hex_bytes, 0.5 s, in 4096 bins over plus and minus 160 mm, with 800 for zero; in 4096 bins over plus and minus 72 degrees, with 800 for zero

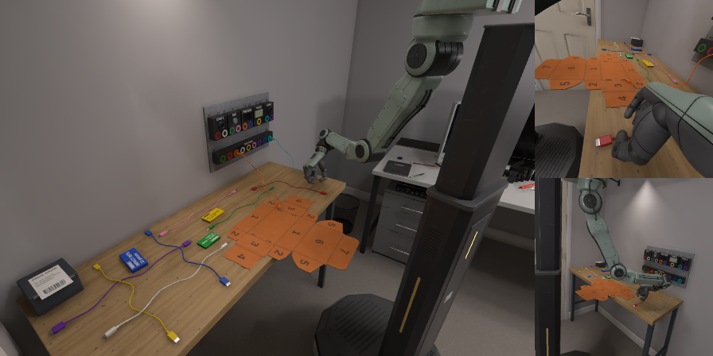R 255 637 1201, 18 91 -38, -90 -1 -44, 16, tips 22 32 129, 23 81 131, 8 52 89, -14 49 79. Base. Camera 689, 0 45 89, 100 0 0

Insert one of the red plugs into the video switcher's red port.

78B7F89008DF82863ADD5800800800800800800800800800800800800800800800
